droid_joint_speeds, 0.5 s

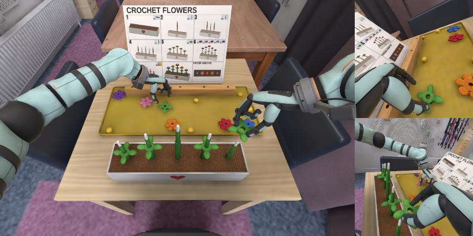R joints 58 89 -37 131 129 -55 33, 402 -151 940, -35 39 -85, 74 67 0, 12, tips 14 22 105, 13 56 105, 6 37 55. L joints 80 38 -60 63 116 -63 2, 636 54 785, -23 -17 -96, -63 78 1, 27, tips 13 -12 105, 13 -67 105, 5 -37 62. Torso joints 152. Base. Head 0 40. Camera 207 -1 1251, 58 0 -81, 0 -100 0

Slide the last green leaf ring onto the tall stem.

[-0.04, 0.01, 0.03, 0.04, 0.06, 0.00, -0.07, 1.00, 0.000, -0.003, 0.001, 0.001, 0.003, 0.002, 0.000, 0.000, 0.002, 0.00, 0.00, 0.00, -0.01, 0.00, 0.00, -0.02, 0.66, 0.000, 0.000, 0.000, 0.000, 0.000, 0.000, 0.000, 0.000, 0.000, 0.000, 0.000, 0.000, 0.000, 0.00, 0.00]
